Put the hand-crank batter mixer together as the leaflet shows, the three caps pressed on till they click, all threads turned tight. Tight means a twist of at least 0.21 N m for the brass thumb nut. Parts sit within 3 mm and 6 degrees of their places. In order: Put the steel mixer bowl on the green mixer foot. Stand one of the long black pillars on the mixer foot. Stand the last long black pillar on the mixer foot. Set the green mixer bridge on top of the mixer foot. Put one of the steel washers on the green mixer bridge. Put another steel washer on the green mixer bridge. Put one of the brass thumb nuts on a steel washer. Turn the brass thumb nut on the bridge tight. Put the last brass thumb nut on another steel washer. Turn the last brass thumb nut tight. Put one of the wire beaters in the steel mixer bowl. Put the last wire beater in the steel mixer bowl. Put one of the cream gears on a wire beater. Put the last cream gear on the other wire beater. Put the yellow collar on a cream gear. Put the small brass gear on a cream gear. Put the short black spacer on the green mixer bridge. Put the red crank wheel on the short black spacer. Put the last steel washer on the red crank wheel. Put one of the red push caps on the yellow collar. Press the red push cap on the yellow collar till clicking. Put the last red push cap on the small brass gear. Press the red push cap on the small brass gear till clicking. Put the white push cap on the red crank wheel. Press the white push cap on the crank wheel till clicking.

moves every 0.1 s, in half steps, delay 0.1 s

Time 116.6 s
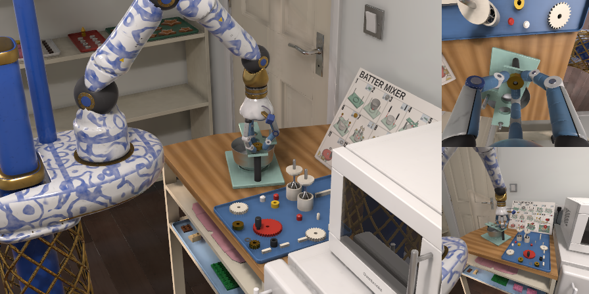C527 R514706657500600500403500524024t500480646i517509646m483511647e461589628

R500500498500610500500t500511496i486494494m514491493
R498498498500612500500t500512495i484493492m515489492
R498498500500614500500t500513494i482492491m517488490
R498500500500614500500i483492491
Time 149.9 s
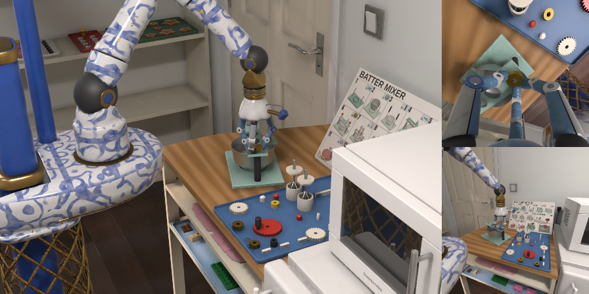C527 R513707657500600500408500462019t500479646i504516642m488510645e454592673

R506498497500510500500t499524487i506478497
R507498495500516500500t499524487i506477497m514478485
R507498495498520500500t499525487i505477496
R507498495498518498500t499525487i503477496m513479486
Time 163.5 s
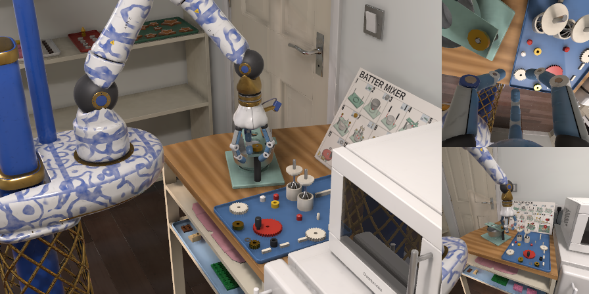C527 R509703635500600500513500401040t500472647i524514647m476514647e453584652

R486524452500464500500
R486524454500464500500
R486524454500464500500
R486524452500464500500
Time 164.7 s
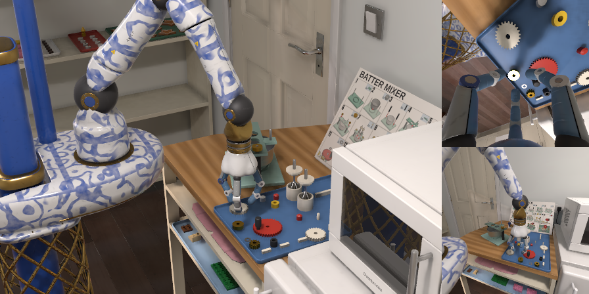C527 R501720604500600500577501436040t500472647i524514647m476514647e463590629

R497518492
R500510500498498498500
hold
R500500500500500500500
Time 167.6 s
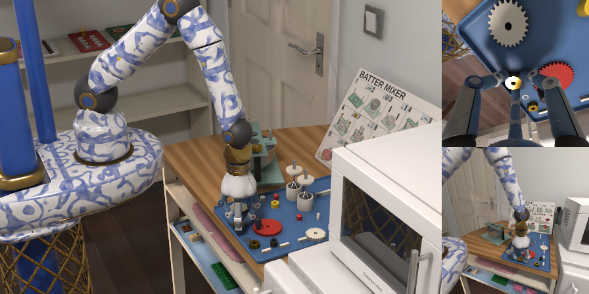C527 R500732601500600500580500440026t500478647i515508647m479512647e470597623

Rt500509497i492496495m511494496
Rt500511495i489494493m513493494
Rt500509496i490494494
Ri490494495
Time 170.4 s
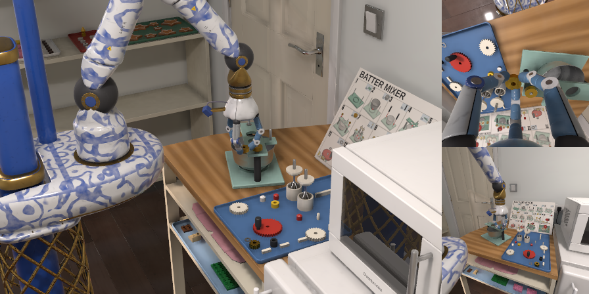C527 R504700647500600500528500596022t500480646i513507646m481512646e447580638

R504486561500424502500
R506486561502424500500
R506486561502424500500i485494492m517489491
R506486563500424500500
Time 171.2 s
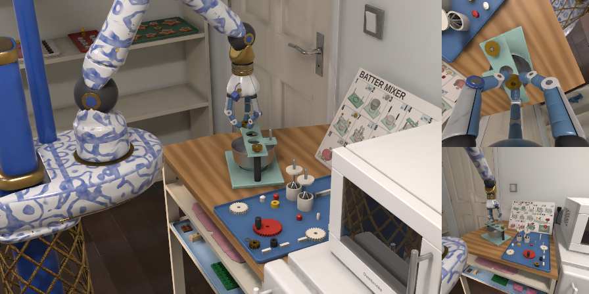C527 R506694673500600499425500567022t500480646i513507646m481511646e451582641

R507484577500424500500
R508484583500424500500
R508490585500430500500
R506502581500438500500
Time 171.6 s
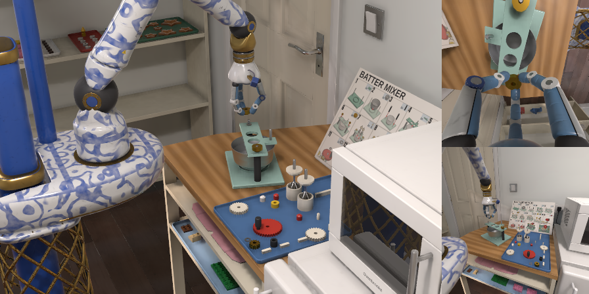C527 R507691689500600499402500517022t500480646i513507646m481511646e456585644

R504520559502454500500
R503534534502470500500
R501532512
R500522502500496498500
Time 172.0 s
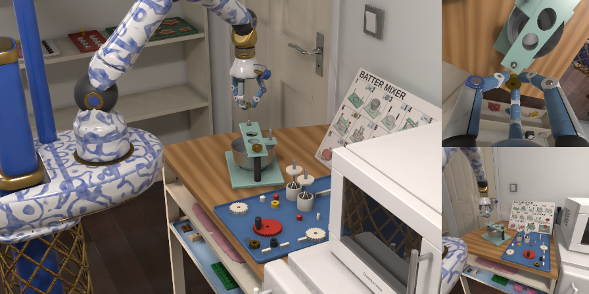C527 R508694701499600500402499482022t500480646i513507646m481511646e464590648

R498510500t499510496i488495494m514491493
R498504500t499508497i491496496m512492495
Rt499508497m513492494
Rt499508497
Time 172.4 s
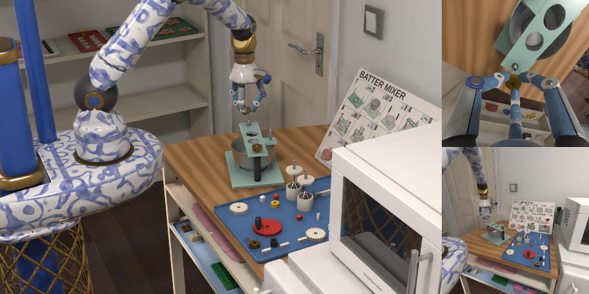C527 R508698702500600500402500480022t500480646i513507646m480511646e465591649

hold
hold
R503504494
R507508489
R507512485
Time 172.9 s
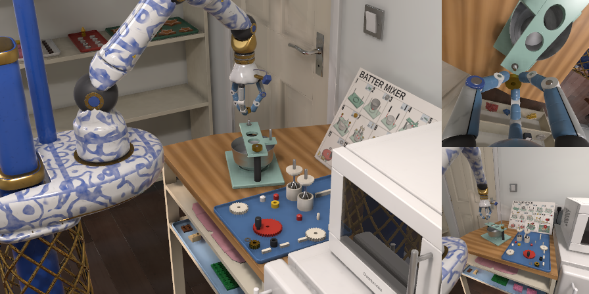C527 R508698701500600500402500480022t500480646i513508646m480512647e465591649

R507512487
R503508492
R502506496
R500504498
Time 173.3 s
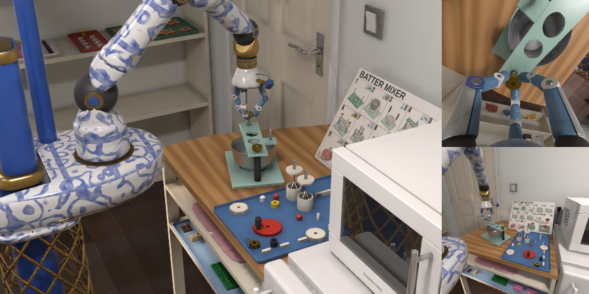C527 R510700699500600500402500480022t500480646i513508646m480512647e466592648

R500504500
R500504500
R500506500
R500506500
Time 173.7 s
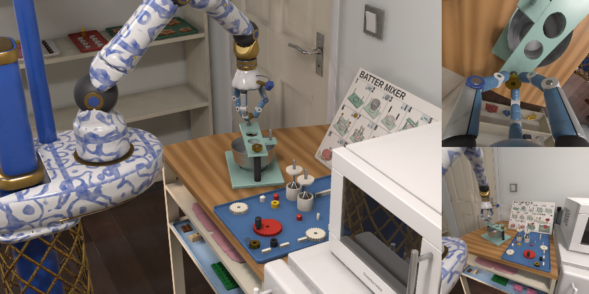C527 R510701699500600500402500480022t500480646i513508646m480512647e466593648

R500506500
hold
hold
hold
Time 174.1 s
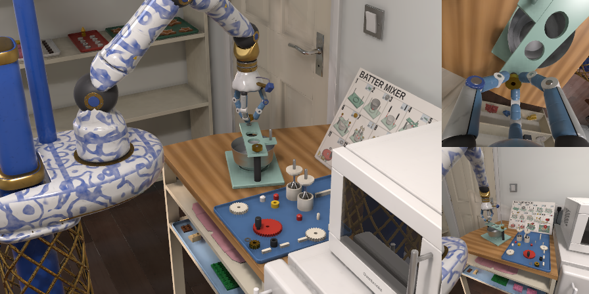C527 R510703699500600500402500480022t500480646i513508646m480511646e467593648

R500506500
R500510500
R500512500t499508496m514492493
R498508500
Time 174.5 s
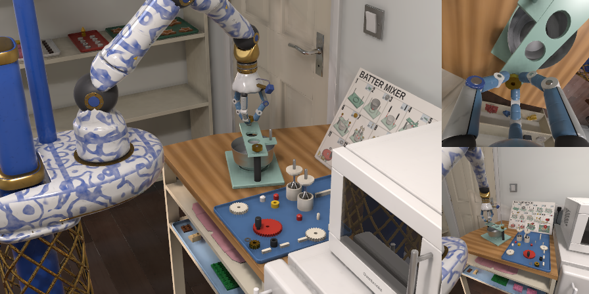C527 R510704699500600500402500480022t500480646i513508646m480512646e467594648

hold
R500502498t499510496i489495494m515492492
Rt499511495i487494493m516491491
Rt499513495i486493492m518490491
R500500498500504500500t499512495
R498500500500522500500t499512495m517490492
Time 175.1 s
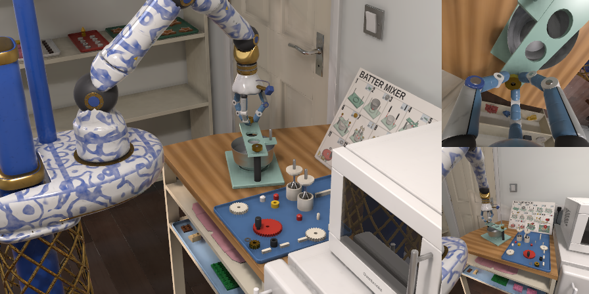C527 R510705699500600500402500480022t500480646i513507646m481511646e468594648

R498500500500544500500t499512495
R496500500500574500500
R496500500500598500500t499510496i489496495m515491493
R496500502500608500500t499511495i487495493m516490492
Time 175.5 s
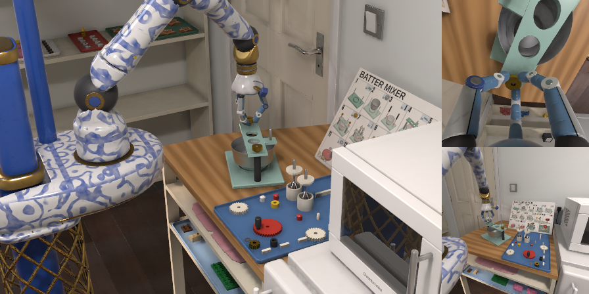C527 R509705699500600500401500511022t500480646i513507646m481512646e466593651

R498500502500610500500t499512495i486495493m517489491
R498500502500610500500t499512495
R500500502500610498500t499512495
R500500504500610498500
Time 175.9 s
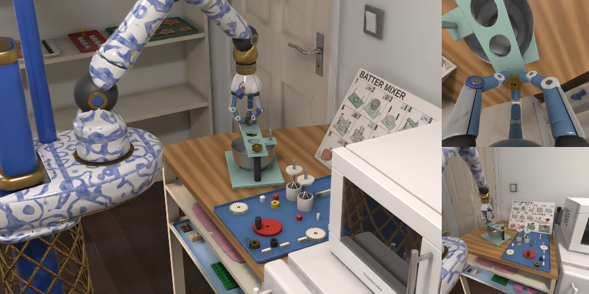C527 R509705700500600500437500578022t500481646i513507646m481512646e463591656

R500500504500608500500
R502500504502608500500
R504500502502610498500
R504500502500610498500
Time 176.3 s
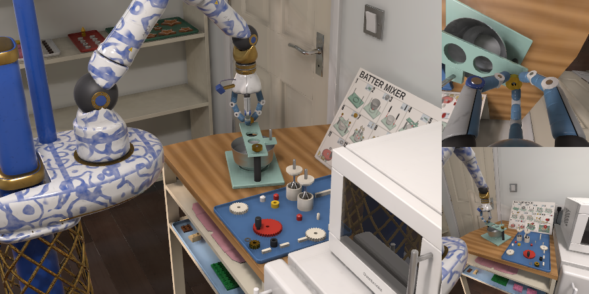C527 R509705701500600500511500599022t500481646i513507646m482513646e460591662

R504500500500610500500
R506500501500610500500t499511495i485494492m516487491
R506500499500610498500
R506498499500608498500
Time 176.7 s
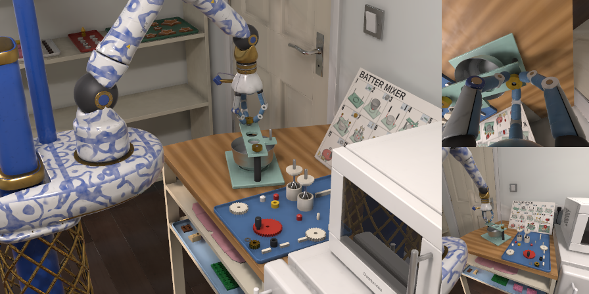C527 R509705701500600500579500561022t500481646i514507646m482513646e457591668

R506498497500608498500
R506500497500610498500
R505500494500610498500t499512495i484496492m516487491
R505498492500610498500
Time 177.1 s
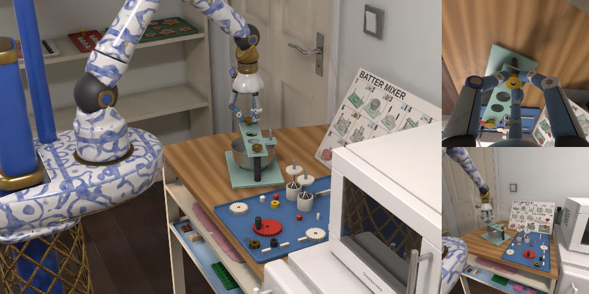C527 R510705702500600500599500487022t500480646i514506646m482512646e454591673

R503498492500610498500
R503498492500610498500
R501498492500608498500
R501498492500608498500
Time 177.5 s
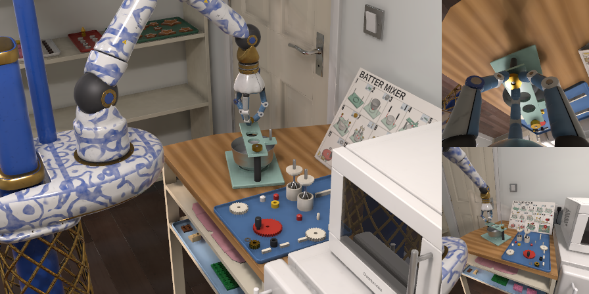C527 R511705701500600500561500420022t500479647i514507646m482511646e451592678

R499498492500610500500t499513494m515489491
R499498492500610500500
R497498492500610498500
R497498492498610498500
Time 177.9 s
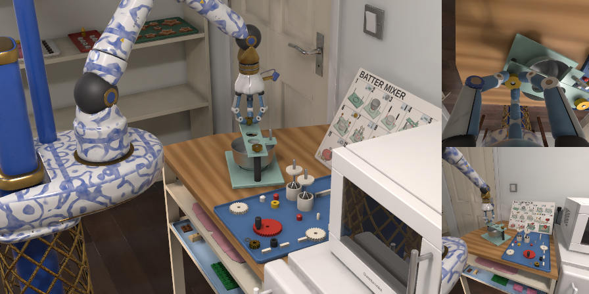C527 R511705700500600501486501401022t500479647i513507646m481511646e448594683

R497498494498606500500
R497498494500586500500
R496498496500564500500t499510496i490497495m513492494
R498498496500536500500t500503499i497499499m505497499
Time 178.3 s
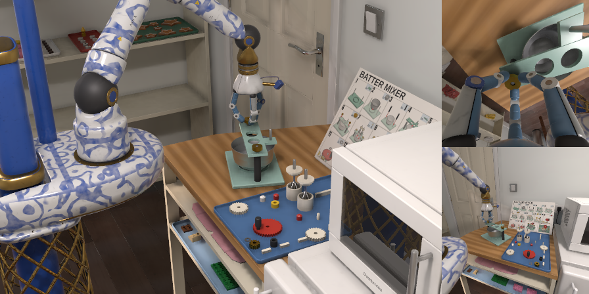C527 R510705699500600500424500435022t500480646i512507646m480510646e445596689

Rt500499500i501500500m500501500
Rt500498500i501500500m499500500
R498500498498498500500t500498500i502501500m499500499
Rt500498500i503502500m499501499
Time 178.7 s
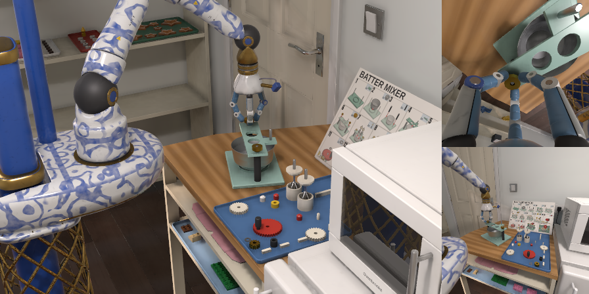C527 R510705699500600501414500449026t500478647i513507646m478511647e444597690

Rt500496500i506504500m498502499
Ri508505500m497503500
Rm499502500
Rm501501501
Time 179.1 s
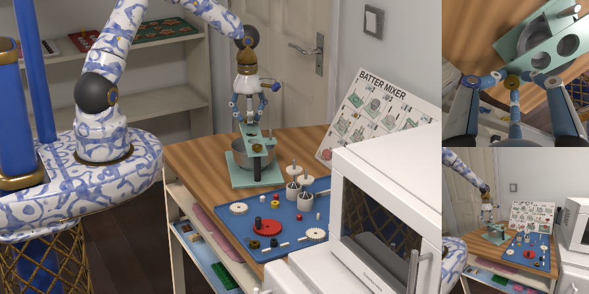C527 R510705699500600500414500448034t500474647i518510646m476513646e444597690

Ri502501501
Rm502499500
hold
hold
R500498500500478500500
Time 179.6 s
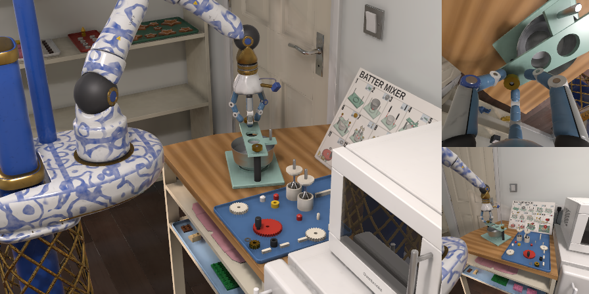C527 R510705699500600500415500448037t500473647i523513647m477513647e444597690

R500498500500450500500
R500500500500422502500
R502500500500400502500
R502500502500390502500t500501500
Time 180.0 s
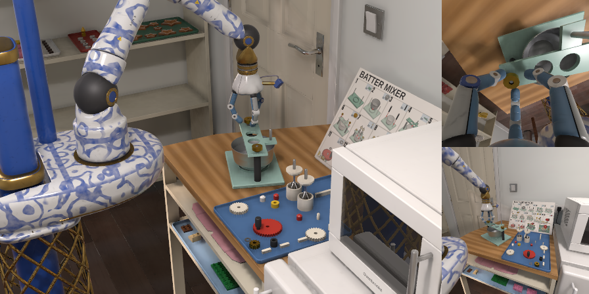C527 R510705699500600500443500418037t500473647i523513647m477513647e445595688

R500500502500388500500
R498500502500388500500
R498500500500386502500
R500498500500386502500
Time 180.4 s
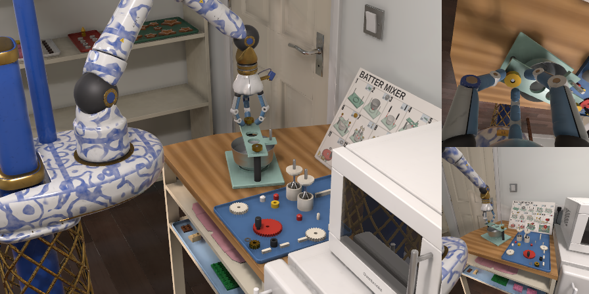C527 R510705699500600500520500402037t500473647i523513647m477513647e448593681

R502500502500388502500
R500500502500388502500
R500500502500388502500
R500500500500388502500
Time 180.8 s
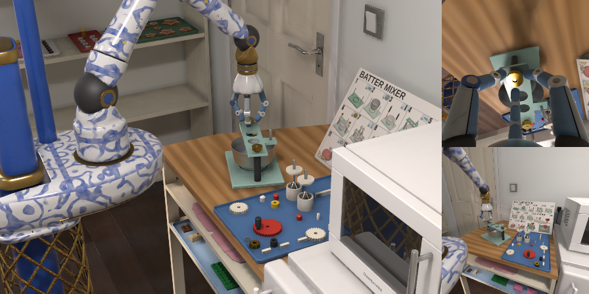C527 R510705700500600500585500448036t500474647i523513647m477513647e452591676

R500500502500388502500
R500500502500388502500
R500500502500388500500
R500500500500388500500
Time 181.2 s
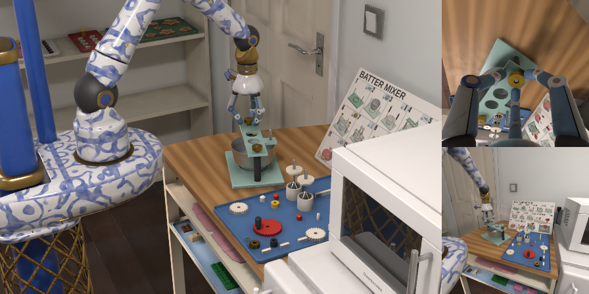C527 R510705700500600500597500526036t500474647i523513647m477513647e455591670

R500500500500388502500
R500500500500388502500
R500500500500388502500
R500500500500388500500
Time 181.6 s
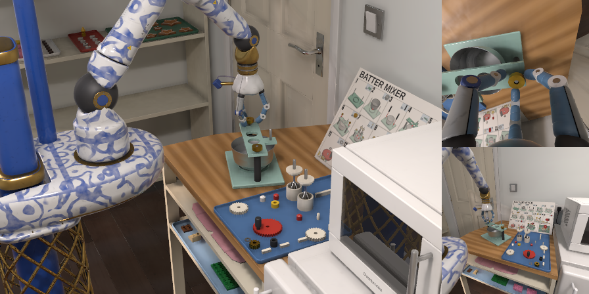C527 R510705700500600500548500588036t500474647i523513647m477513647e458591665

R500500500500386500500
R500500500498386502500
R500500500498388502500
R500500500500388500500
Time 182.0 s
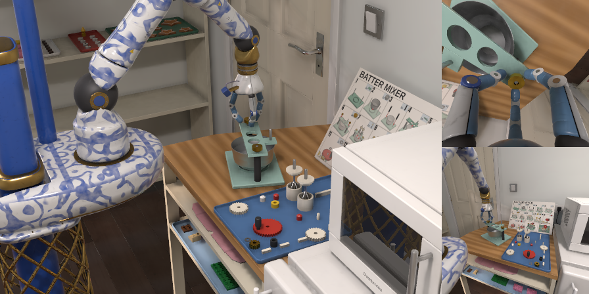C527 R510705700500600500468500595036t500474647i523513647m477513647e462592659

R500498500500388500500
R500498500500388500500
R500500502500388502500
R500502500500388502500
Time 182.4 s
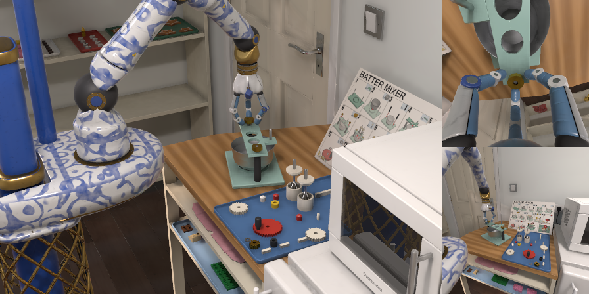C527 R510705700500600500410500543036t500474647i523513647m477513647e465593653

R500500500500392500500
R498500500500410500500
R498500500500434500500
R500500500500464500500
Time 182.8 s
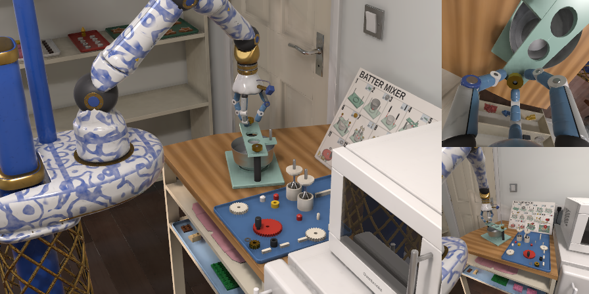C527 R510705700500600500404500473036t500474647i523513647m477513647e469595648

hold
hold
hold
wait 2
R502500500t500504500i497498500m502499500
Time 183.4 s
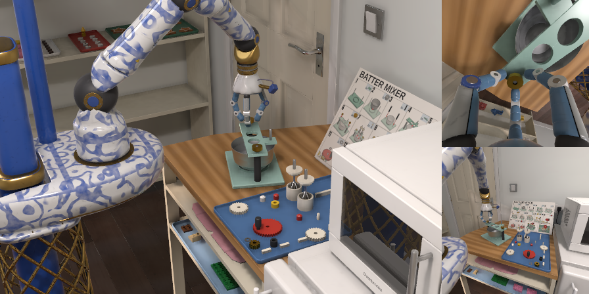C527 R510705700500600500407500464036t500474647i523513647m477513647e470596647

Rt500506500i495497500m504498500
Rt500506500i495497500m504498500
Rt500506500i495497500m504498500
Rt500506500i499499500m504497500
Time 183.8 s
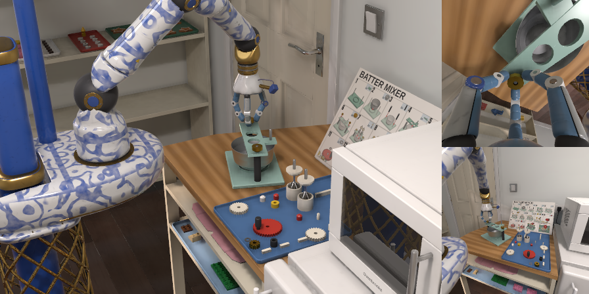C527 R510705700500600500407500464027t500480647i519511647m480512647e470596647

Rt500502499i496498498m503498499
Rt500506496i491495495m508495496
Rt500509495i486492493m512493494
R500498500500504500500
R500498500500522500500
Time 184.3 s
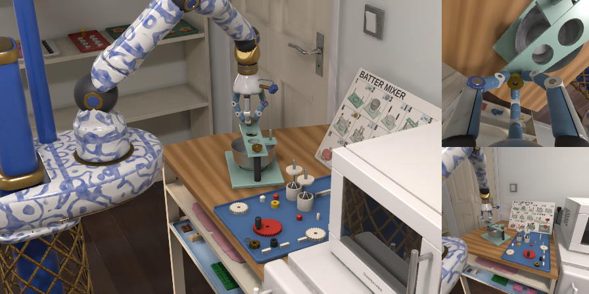C527 R510705700500600500407500464024t500481646i518510647m482511647e470596647

R500498500500546500500i488494494
R500498500500576500500
R500498500500600498500
R500498500500612498500t500510495i486493493m513492493
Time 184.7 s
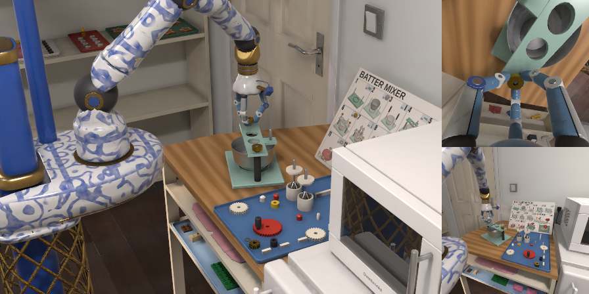C527 R510705700500600500400500495024t500481646i517509646m482511647e469595649

R500498500500612500500t500511495i484492492m514491492
R500498500500612500500t500512494i482491491m515490491
R502498500500612500500
R502498500500612498500
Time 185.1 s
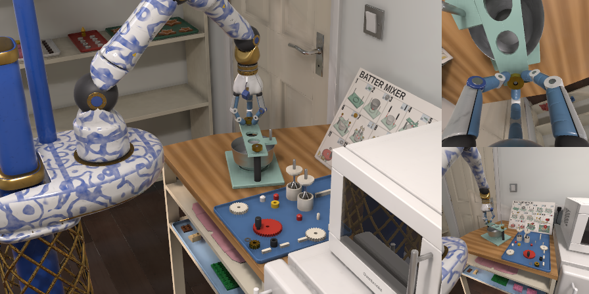C527 R510706700500600500427500568023t500482646i518509647m482511646e465593655

R502498498500614498500
R502498498500614498500
R502498498500612498500
R502498498500612498500
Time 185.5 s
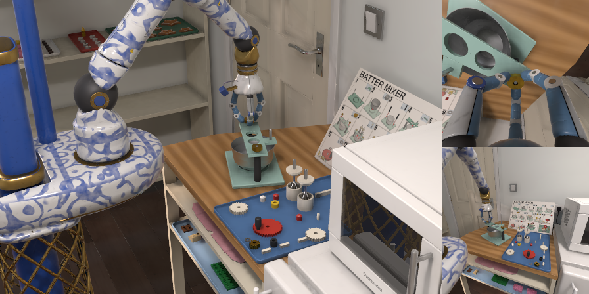C527 R510706700500600500500500600023t500482646i518509647m483511646e461591661

R502498498500614498500
R504498498500614498500i482492491m513489492
R502498496500612498500
R502498496500612498500
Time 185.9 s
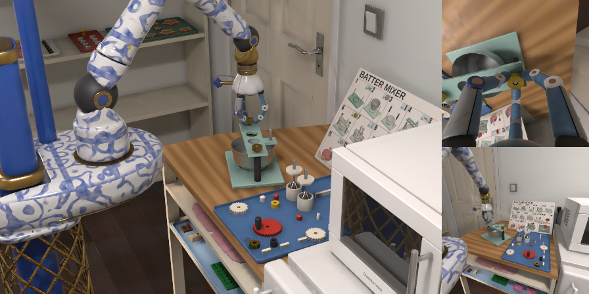C527 R510706700500600500573500569023t500481646i518509647m483511646e458591666

R502498496500614498500
R502496496500614498500
R503496494500612498500
R503498494500612498500
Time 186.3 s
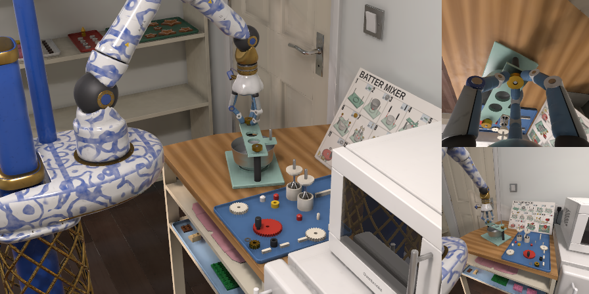C527 R510706701500600500600500494023t500481646i518509647m483510646e455591672

R501498494500614500500
R501496494500614500500
R501496494500612498500
R500498496500612498500
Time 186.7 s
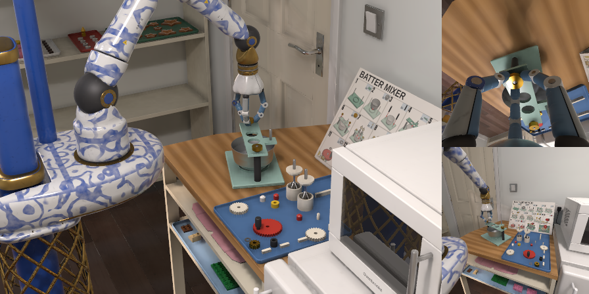C527 R510706701499600500564501424023t500480646i517509646m482509646e452592677

R500498496500614498500
R500496496498614500500
R498496496498614500500
R498496496500612498500
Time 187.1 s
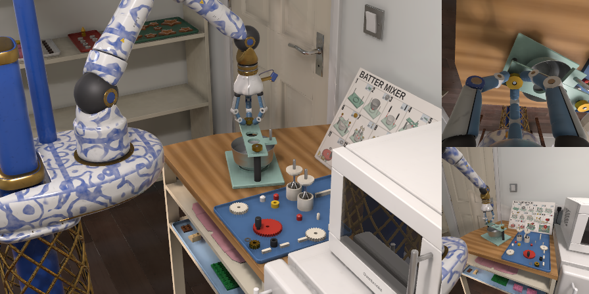C527 R510706700500600500488500401023t500480646i516509646m481509646e448594683

R498496496500608498500
R500496498500590500500
R500496498500566500500t500511495i488495494m512494494
R500496498500536500500t500504499i496498499m504498499
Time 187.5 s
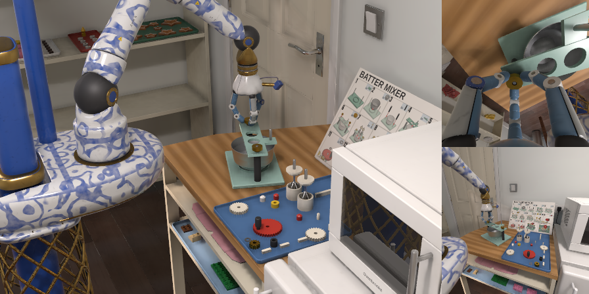C527 R510706700500600500424500435023t500480646i516509646m481509646e445596689

Rt500499500i501500500m500499500
Rt500498500i502500500m499500500
Rt500498499i502500499m499500499
Rt500497500i502501500m499501499
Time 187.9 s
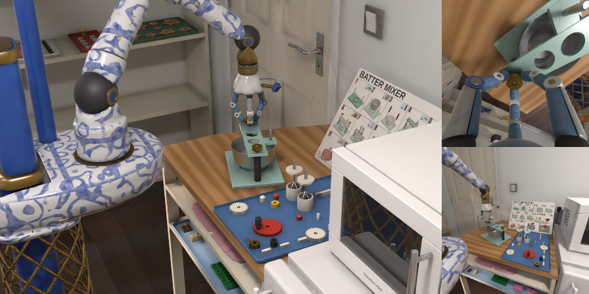C527 R510706700500600500414500448027t500479647i517510647m478510647e444597690

Rt500496500i504502500m498502499
Ri503502500
Ri504502500
Rt500499500m500501500
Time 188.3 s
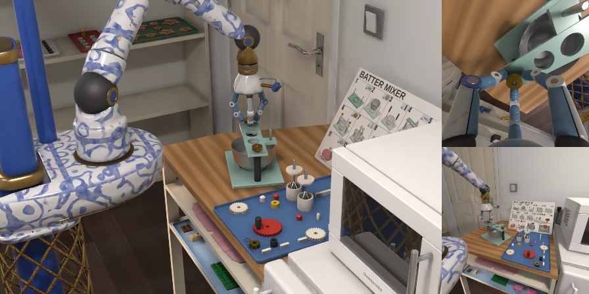C527 R510706700500600500415500448033t500475646i520511646m477511646e444597690

Rt500499500i502501500m501501501
Ri501501500
hold
hold
R500500500500478500500
